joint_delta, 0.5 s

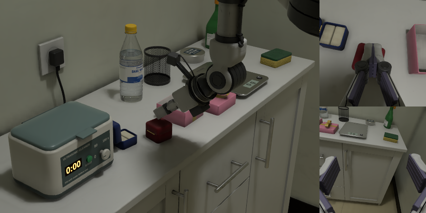R joints 104 40 94 93 -77 -6, 592 -341 208, 69 72 -7, 71 -67 20, 96. L joints 100 1 101 -137 -51 1, 593 375 69, 54 55 -64, 71 -70 0, 0. Torso joints 780. Camera -539 565 646, 89 -15 -44, -15 -99 2

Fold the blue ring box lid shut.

R499500499500500501500 L551569527524469468500
